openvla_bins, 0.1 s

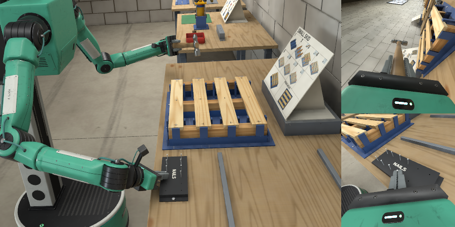R -22 205 1203, 66 11 74, 69 28 -66, 2. L 43 -365 1942, 37 14 -92, 16 96 22, 32. Base. Camera 749, -6 -89 -45

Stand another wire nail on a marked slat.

128 127 127 128 128 128 11 128 128 128 128 128 128 0 128 128 128
